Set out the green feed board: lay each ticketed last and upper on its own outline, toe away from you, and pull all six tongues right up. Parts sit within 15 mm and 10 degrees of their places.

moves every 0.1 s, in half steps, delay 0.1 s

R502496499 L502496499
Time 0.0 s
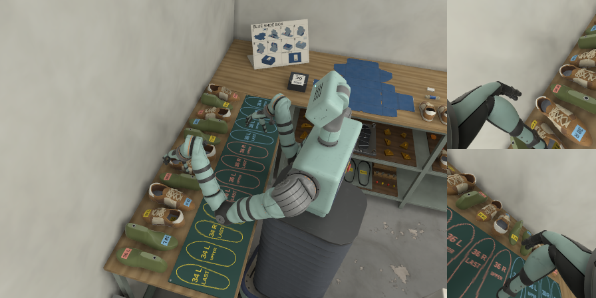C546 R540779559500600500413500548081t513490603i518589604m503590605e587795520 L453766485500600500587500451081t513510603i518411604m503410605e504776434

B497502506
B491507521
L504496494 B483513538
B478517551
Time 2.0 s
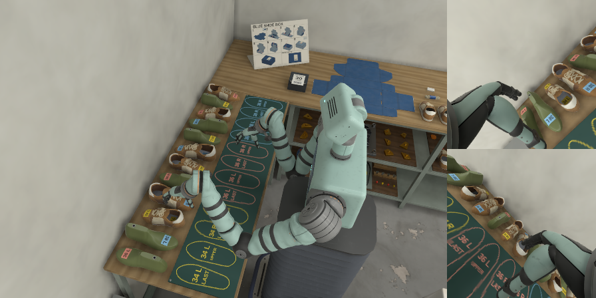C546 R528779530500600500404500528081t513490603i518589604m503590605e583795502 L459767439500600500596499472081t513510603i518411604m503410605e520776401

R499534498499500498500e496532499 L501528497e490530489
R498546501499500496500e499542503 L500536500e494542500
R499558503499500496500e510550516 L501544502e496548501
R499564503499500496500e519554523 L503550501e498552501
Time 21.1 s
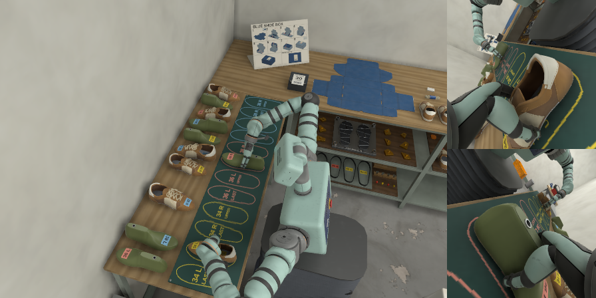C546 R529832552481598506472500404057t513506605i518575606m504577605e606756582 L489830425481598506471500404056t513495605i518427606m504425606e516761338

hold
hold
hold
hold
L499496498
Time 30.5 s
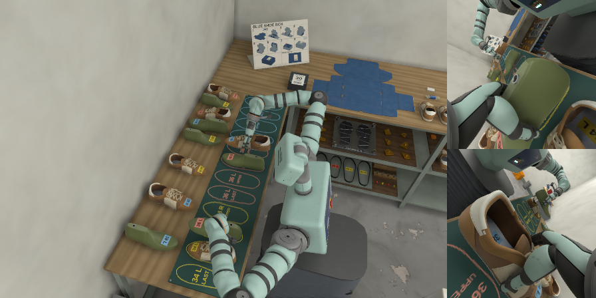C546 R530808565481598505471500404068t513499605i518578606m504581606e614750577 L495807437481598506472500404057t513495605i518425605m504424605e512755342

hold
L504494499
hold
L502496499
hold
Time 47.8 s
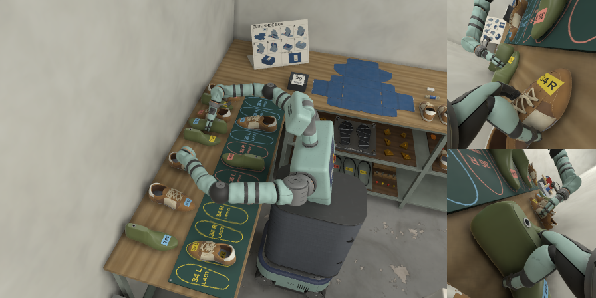C546 R481831622482598506470500405061t513505605i518578606m503579605e566783639 L455829545472596509468500405065t513498605i518421606m503421606e499777460

R510420499 L529396475501518502500
R517416500 L551404459500534500500
R530422506 L575438442500554500500
R545434514500498500500 L591476428500568500500
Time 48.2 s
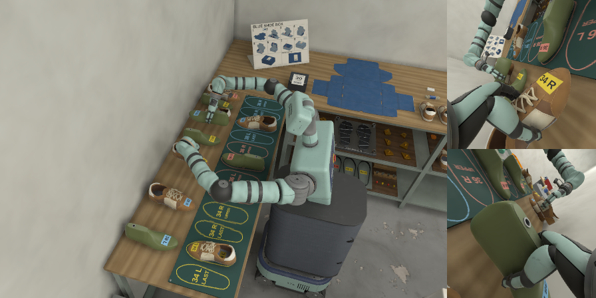C546 R482818623481598506469500405061t514505605i518577606m504579605e568776640 L461810540473595514455500411063t513497605i518421606m503422606e500767454

R558452520 L599494421499574498500t500493500i499506500e513494447
R568470525 L597498421499574498500
R573482527 L586498425499576498500
R576490529 L570498429497578499500
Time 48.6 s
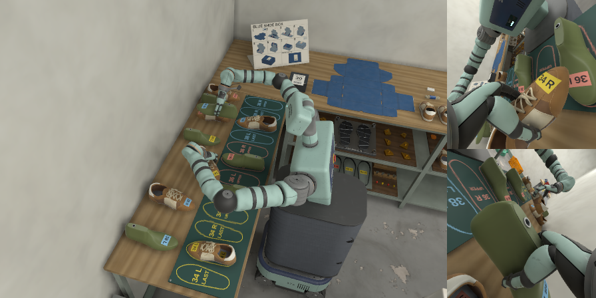C546 R494808627481598506470500405061t514505605i518577606m504579605e579770645 L481807525482595526416499446061t513496605i517422606m503422606e504765440

R576494529 L551500435497578499500t500493500i500506500m500503500
R575494527500498500500t501540491 L532500440497578499500
R573496527 L521500444497578499500
R574496529 L518500447499578498500t500492500i500506501
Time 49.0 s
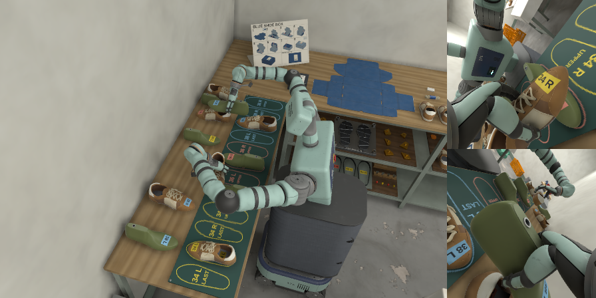C546 R512807634480598506471500404061t513505605i518577606m504579605e595767649 L494807509501595530400498509060t513496605i517423605m503424606e505762437

R576494529 L516498448497578499500
R577494526 L515498446497578499500
R577494526 L516498448498576501500
R575494527 L516500448498576501500
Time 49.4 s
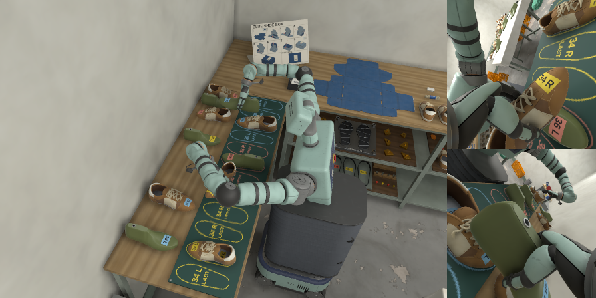C546 R526807640480598506471500404061t513505605i518577606m504579605e611762649 L497807500516595525418499557059t513495605i518424606m503424606e506756441

R575494527500498500500 L515500446498578501500
R573494527 L516498448498578501500
R573494527 L516498448498578501500
R571494526 L516498448497578499500
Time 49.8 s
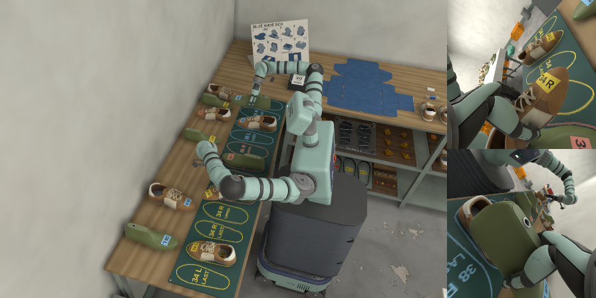C546 R544808648480598506472500404061t513505605i518577606m504579605e624755646 L500808487527596510469499595057t513494605i518424606m503424606e509746441

R563494522 L515498452498570501500
R553494518 L513498459500560500500
R540494511 L510498469500544500500
R528494507e510502499 L507498478500530500500
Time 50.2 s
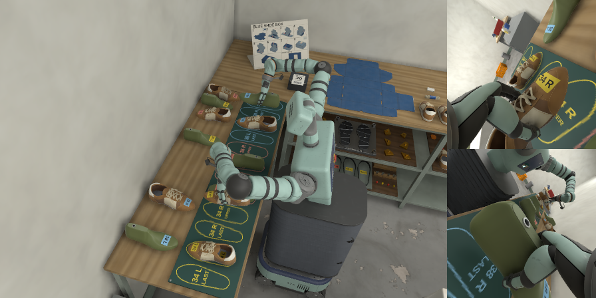C546 R557808653480598505472500404061t513505605i518577606m504579605e632749641 L503808477529596495518499598057t513494605i518424606m503424606e515739437

R516492503 L502498489500516500500i500506500m500502500
hold
hold
Lt500493500m500502500
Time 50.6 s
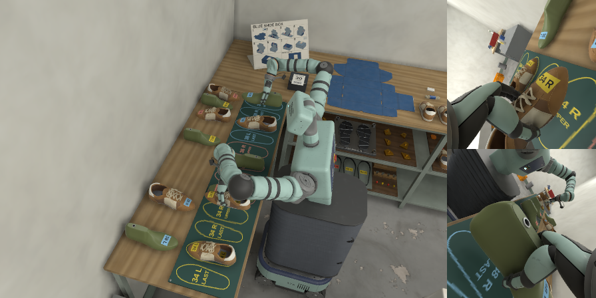C546 R559808654480598506472500404061t513505605i518577606m504579605e634749640 L504808476528596492528499596056t513494605i518425606m503425606e516738435

hold
hold
L502498495
hold
hold
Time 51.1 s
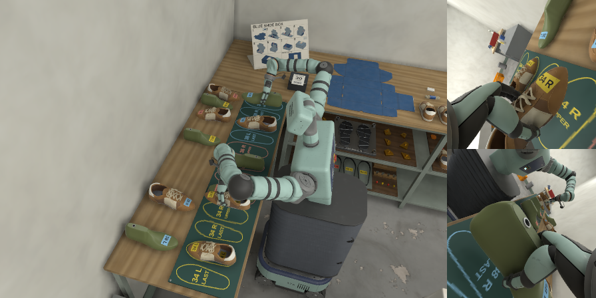C546 R559808654480598506472500404061t513505605i518577606m504579605e634749640 L504808476528596492528499596055t513493605i518426606m503426606e516738435

hold
R501514497 L503518497
R503538497 L501542497
R501556496499500498500 L500560500
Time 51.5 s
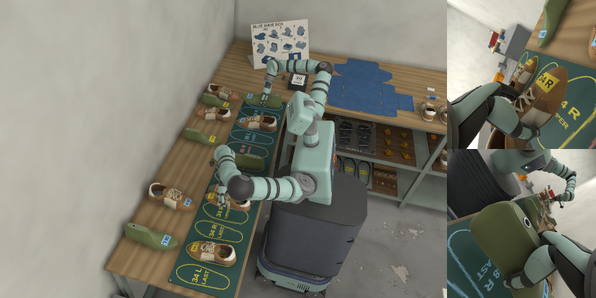C546 R559811654480598506472500404061t513505605i518577606m504579605e633749640 L504811475528596492528499596055t513493605i518426606m503426606e516739435

R501564496 L500566500500502500500
R502560495 L499562498
R503548497 L501552497
R503534497 L503538497
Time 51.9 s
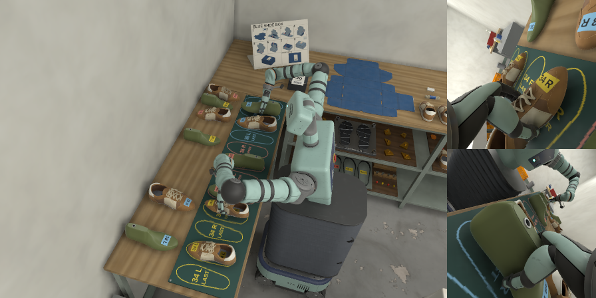C546 R559826654481598505472499404061t513505605i518577606m504579605e630752643 L503825476529595491529500596054t513493605i518426606m503426606e510747438

R503520497 L501524497
R502506495 L501512497
hold
hold
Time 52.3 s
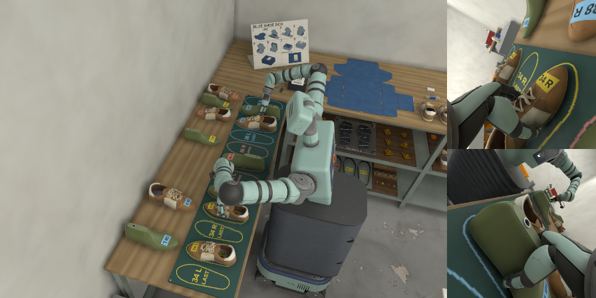C546 R559831653481598505472500404061t513505605i518577606m504579605e628754644 L503831476528595492529500596054t513493605i518426606m503426606e508751439

hold
R501498497t501521498i500486500m500493500 L501498497t500497500i500503500
R501496497t500499500i500499500m500499500 L501500497t500501500i500499500m500500501
R501478497i500501500m500501500 Lm500499500
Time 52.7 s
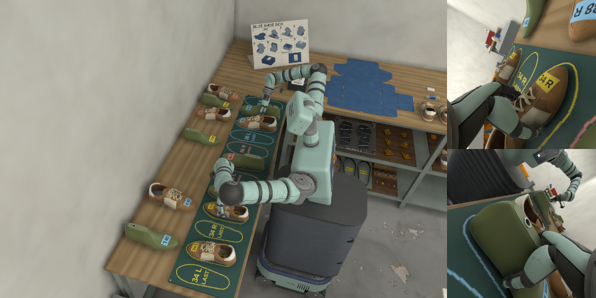C546 R559831653481598505472500404062t513504605i518578606m504579605e628754644 L503831476528596492529500596054t513493605i518426606m503426606e508752439

R502456499t500499500i500502500m500502500 L501496497t500502500i500498500m500498500
R501424497500496500500t500499500i500502501m500503500 L501482497t500502500i500498500m500497499
R497404499499488498500t500494499i500506500m500506500 L501468497t500503500i500497500m500497500
R487410505500466494500t500488499i500507499m500509500 L501448497t500510500i500491500m500492500
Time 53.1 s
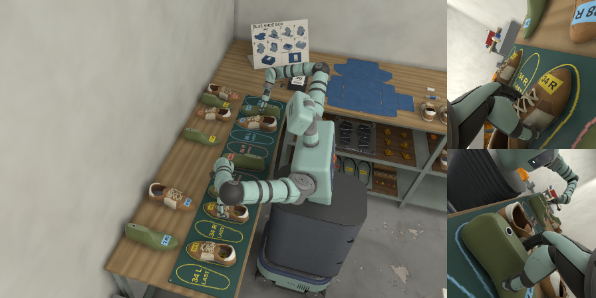C546 R559819653481598505474500403067t513502605i518581606m504582605e630751643 L503829476528596492529500596060t513495605i518423606m503423606e508751439

R475430509500442489500t500490499i500506498m500507500 L497430497498500501500t500513499i500489499m500489500
R470460511499430485500t500495500 L482424491499500504500
R468486511501428485500i500503499m500499500 L469426485503500508500t500506499
R469498509504428486500i500501500m500497500 L453444476504500511500
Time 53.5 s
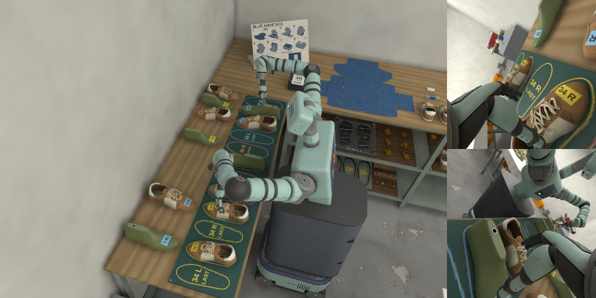C546 R554807656489599498517500402081t513491604i518588605m504589606e620757647 L500814475526596492529500596081t513508604i518412605m503413606e513742437

R470498504506426487500i500499501e400524505 L439462466503500514500
R467496503507426489500i500497501e404490491 L432480462503500516500e508492493
R465494504509426490500e408462479 L427490462504500518500e505508483
R468496505511426490500e415450470 L425498463505500520500
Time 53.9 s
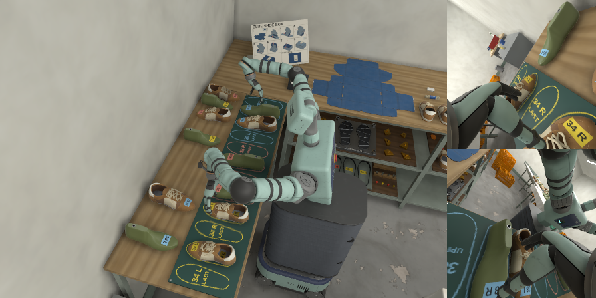C546 R547808658498600498566500425081t513492604i518587605m504587606e600762649 L486807468516599495529500596081t513509604i518412605m503412606e518737432

R470496506514426491500e429450468 L425500463505500520500
R471492508515426495500e447456470 L426496464505500520500
R474494509514426497500 L428496464505500520500
R474496509514426497500 L428498464505500520500
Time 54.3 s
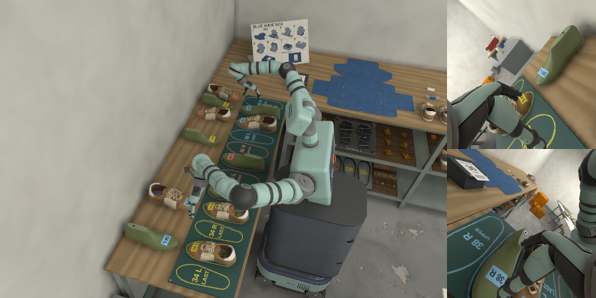C546 R540807660502600508596500472081t513492604i518586605m504587606e586752643 L469807461503600499528500596081t513510604i518412605m503412606e519741428

R467496509515426499500 L429498466505500520500
R453498512515428501500 L427498466505500520500
R438498517514428504500 L424500465505500520500
R418496525512430504500 L426500464505500520500
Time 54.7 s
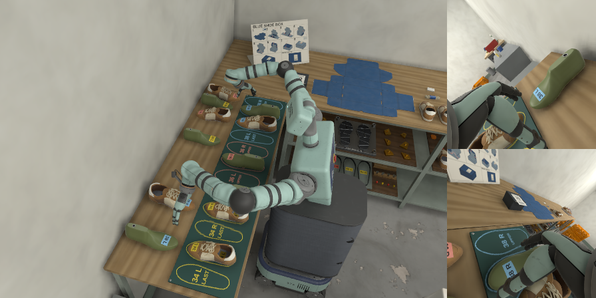C546 R531807663495598518596500527081t513492604i518586605m504587606e582749641 L452807453490599503528500596081t513510604i518412605m503412606e518745426

R401496533511430507500 L426498464505500520500
R394498535510432509500 L427500466505502520500
R394498535510434511500 L429500468505502520500
R403498532508440512500 L437498471506500517500
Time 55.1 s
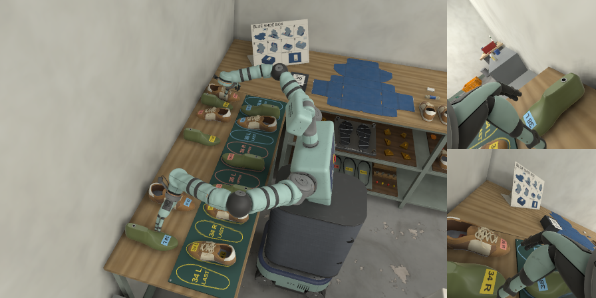C546 R508807671481596519569499572081t513492604i518586605m504587606e574751638 L435807446477597506528500596081t513510604i518412605m503412606e515749426

R419498528506448511500 L446498474505500515500
R440498521503460509500 L459498480502500512500
R460496514503474508500 L473500488501500508500
R482496509501488504500 L487500494
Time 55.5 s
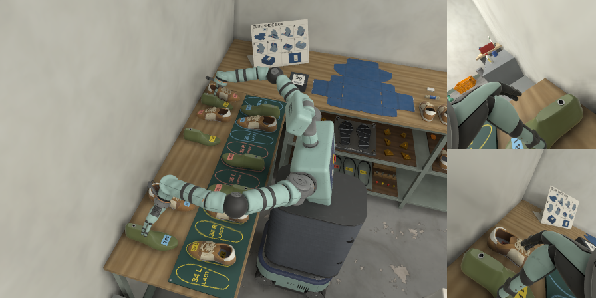C546 R491807676470594514540499592081t513492604i518586605m504587606e569755637 L423807441469595509528500596081t513510604i518412605m503412606e512753428

L497498499501500504500
R504498501
hold
hold
